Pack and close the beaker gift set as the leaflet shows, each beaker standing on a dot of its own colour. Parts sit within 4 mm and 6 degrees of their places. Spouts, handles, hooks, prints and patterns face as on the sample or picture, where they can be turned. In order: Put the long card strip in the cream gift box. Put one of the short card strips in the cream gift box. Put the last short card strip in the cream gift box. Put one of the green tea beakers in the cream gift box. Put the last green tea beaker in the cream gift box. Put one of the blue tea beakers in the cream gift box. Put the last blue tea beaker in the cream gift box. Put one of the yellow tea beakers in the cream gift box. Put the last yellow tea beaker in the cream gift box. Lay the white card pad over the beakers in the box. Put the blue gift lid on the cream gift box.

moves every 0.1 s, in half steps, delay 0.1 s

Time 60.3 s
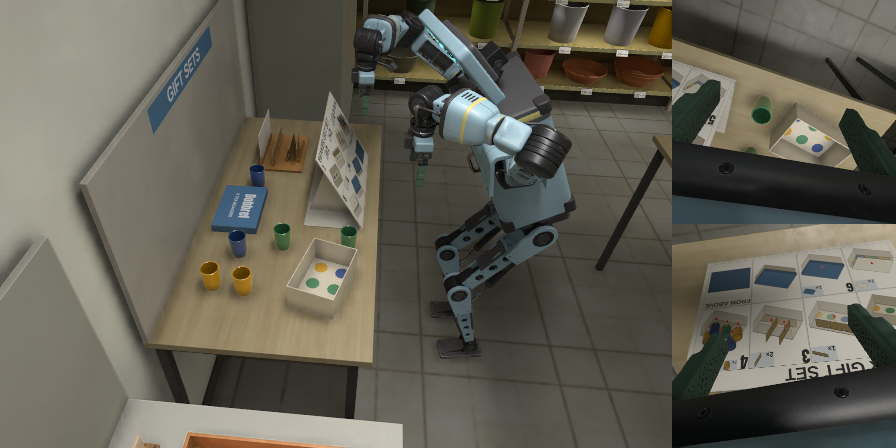C542 R531705629500600500502500400110e570666693 L566707539500600500502500400110e625656490

hold
R500494500e496506501 L500494500
R502480500e487510501 L502482500e507478504
R502464500500500502500e485504501 L502466500500500502500e513458507
R502450500e488490497 L502452500e516446510
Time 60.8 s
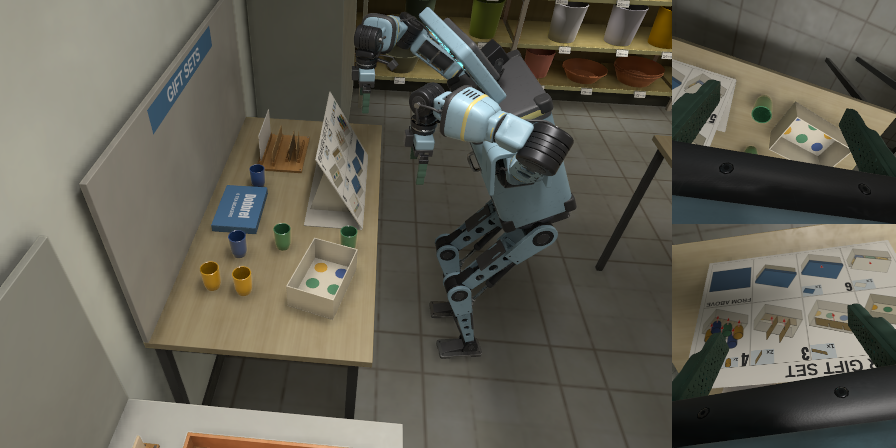C542 R532700629499600500502500400110e568667693 L566703539500600500502500400110e627651491

R502442500500500502500e494482490 L502442500500500502500e514442511
R502446499e498474491 L502446499e512444509
R502452499e504470491 L502454499e510446509
R500456500e506468491 L500458500e510448509
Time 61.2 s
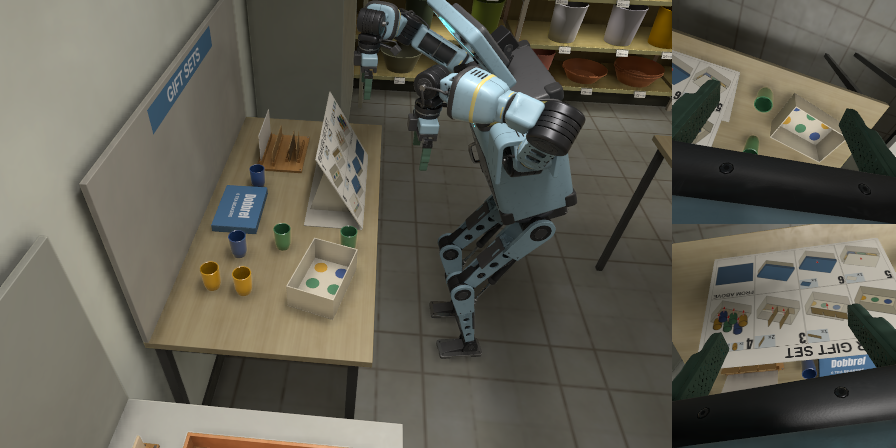C542 R532688629498600500502500400110e567661692 L567691539499600500502500400110e630639493

R500462500500500502500e508470494 L500460500500500502500e510450509
R502460500e510468492 L502460500e511450507
R502458500e513466489 L502460500e510448509
R500460498e516466485 L500460500e509448512
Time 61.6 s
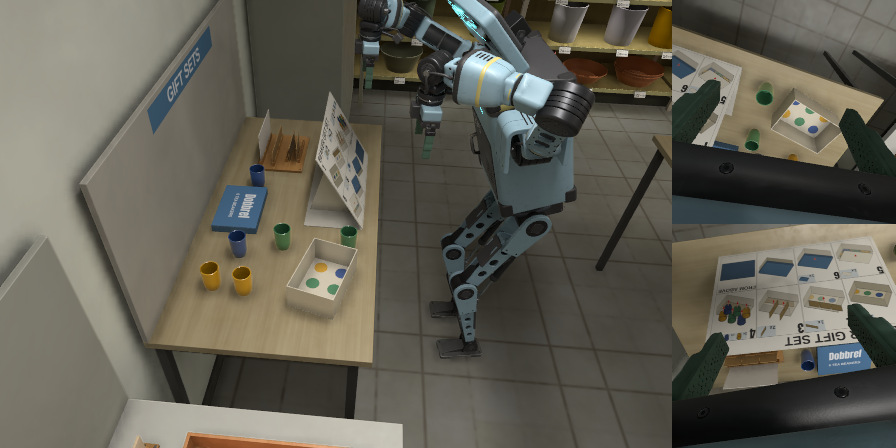C542 R533679629497600500502500400110e570654690 L567682539498600500502500400110e632628495

R499470498e516470485 L498468500e506452512
R496478501500500498500e518476484 L496476499500500498500e501456513
R494492501501500496500e519484482 L494488499501500496500e497462514
R492508500501500496500e508502485 L494502499e492482508
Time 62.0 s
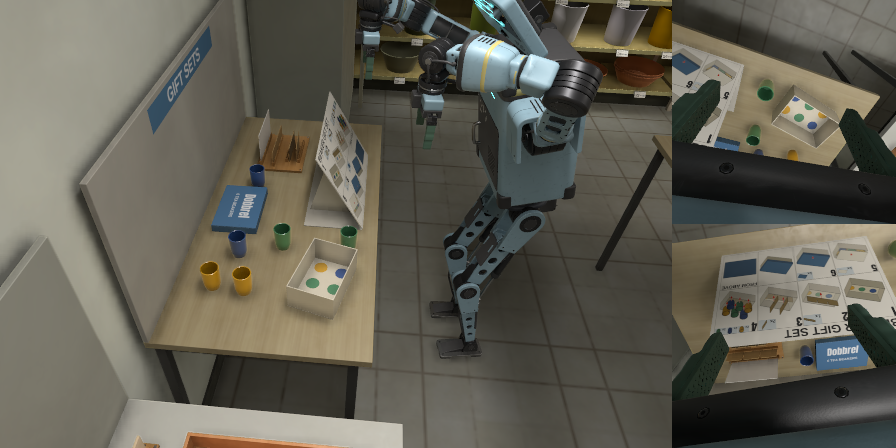C542 R532674629499600500502500400110e574649686 L567677539499600500502500400110e632618498

R494512501 L494508499500500498500
hold
hold
R504490499
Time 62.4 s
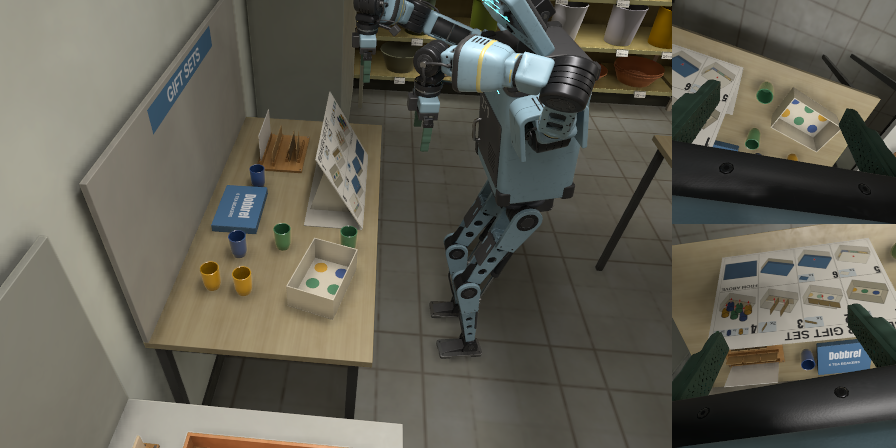C542 R531676629500600500501500400110e573650686 L565678539501600500502500400110e631618498

hold
hold
L499498494500498502500
L499496487500494502500
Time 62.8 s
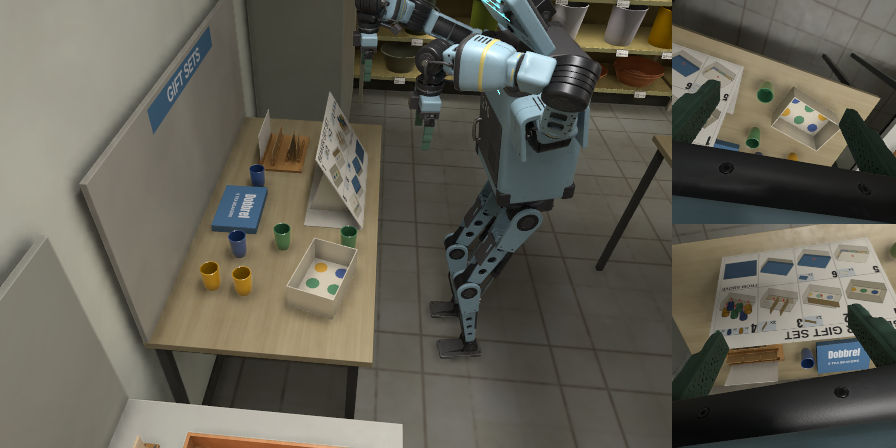C542 R531676629500600500501500400110e573650686 L566678539500600500502500400110e632618498

L501494480501492504500
L502494474501490504500
L503494468503486507500e526504486
L503494462503484507500e532504485
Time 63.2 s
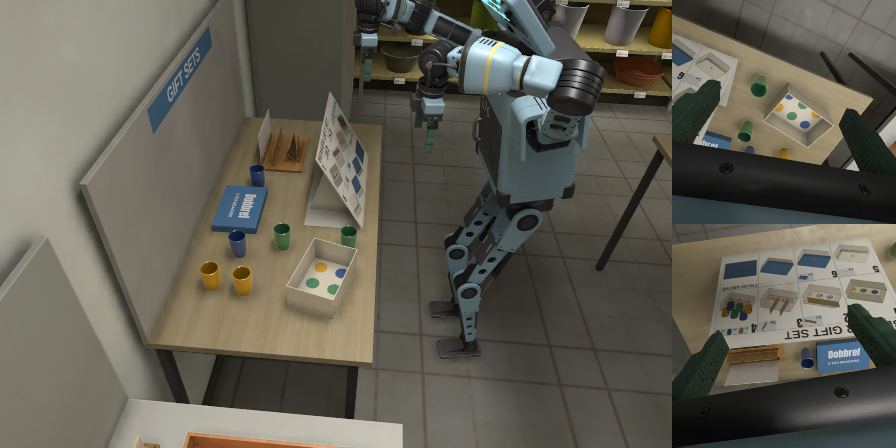C542 R531675629500600500501500400110e574650686 L566677533496600501510501401110e635620495

L504494456503482507500e535508482
L505496452504480507500e536514478
L506496448506478510500e541516475
L509500445506478510500e541520473
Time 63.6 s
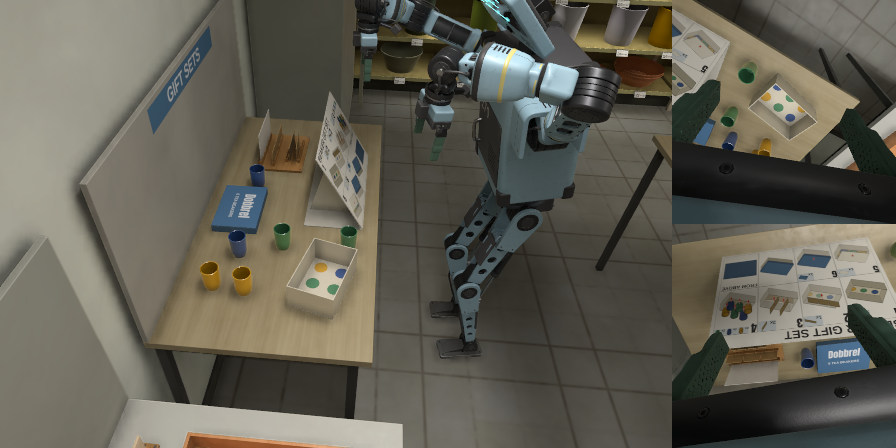C542 R531675629500600500501500400110e573650686 L567676523490599503525506403110e643622490

L509502443506476510500e544524471
L510508441508474510500e544530471
L512512441510474509500e544536469
L513516444512474509500e542540469
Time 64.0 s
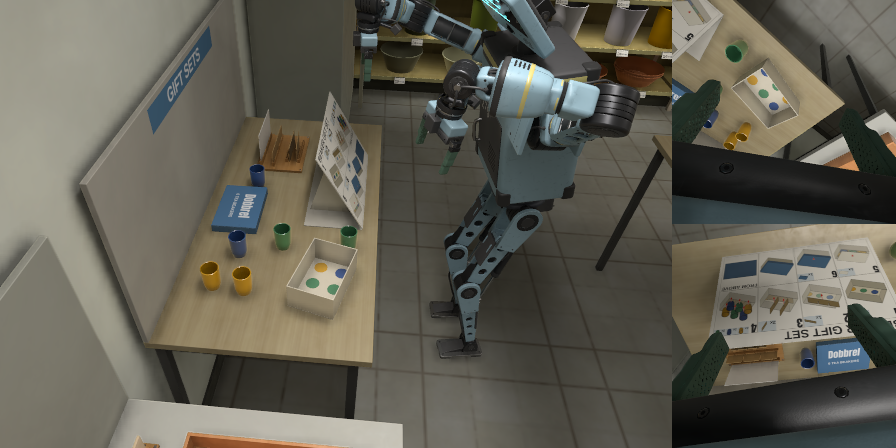C542 R531675629500600500501500400110e573650686 L569678511482598507541514410110e652629484

L512520447512474509500
L511526451515476508500
L508534457515478508500
L504538464517478508500
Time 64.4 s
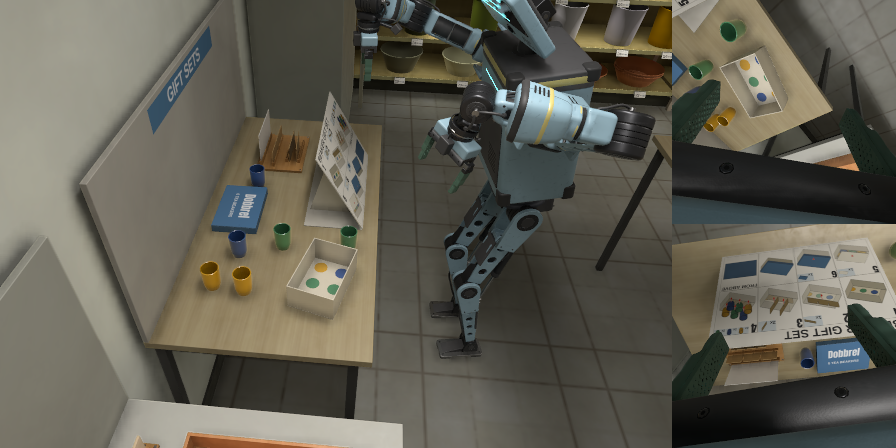C542 R531675629500600500501500400110e573650686 L571683500474596514556527421110e660640477

L500542473517478506500e521562472
L498546483518480504500e513568472
L491550494519484505500e505568477
L485552503519488505500e499568479
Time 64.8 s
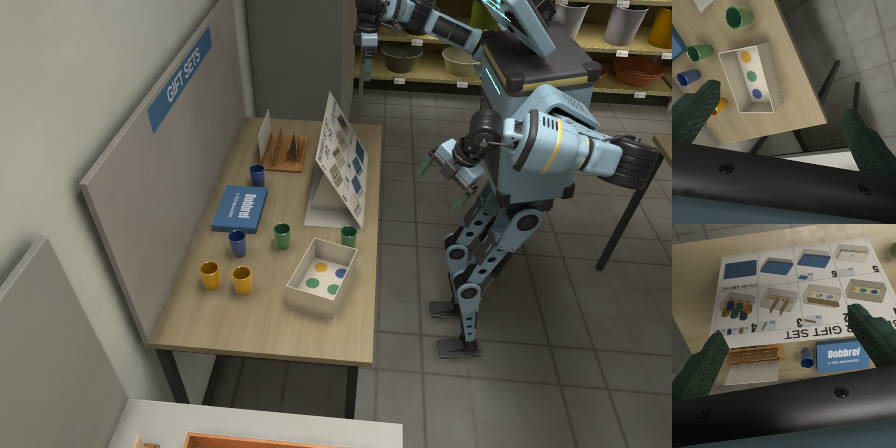C542 R531675629500600500501500400110e573650686 L570693496467592523565539435110e664654471

L480552514518490502500e488568481
L478548526518494502500e481566483
L473550535516498500500e468564486
L470546542515504499500e463560489
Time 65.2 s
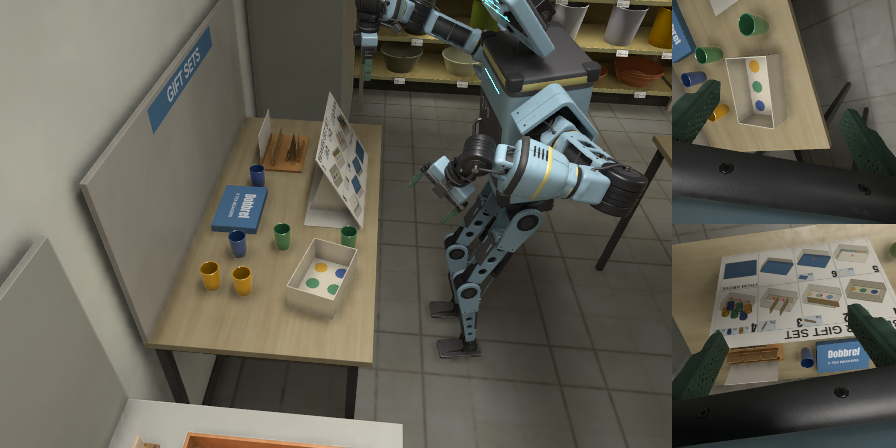C542 R531675629500600500501500400110e573650686 L566703501465587534567549444110e660668468

L468544550513510499500e452554493
L469538554511514498500e449544496
L470538559509518498500e443540499
L473536563505524497500e442534503
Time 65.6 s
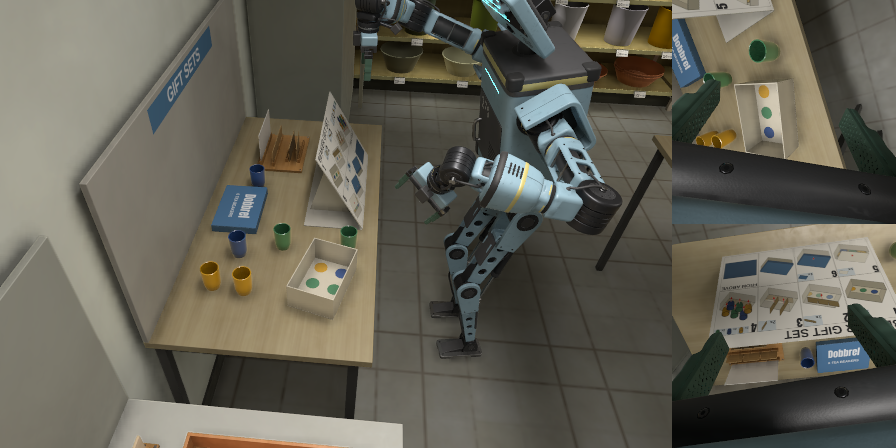C542 R531675629500600500501500400110e573650686 L559713512470585544563552442110e649679467

L472528565500528498500e435522507
L475526562497528497500e429512512
L478522559495528497500e435504514
L481518557492530498500e437494516
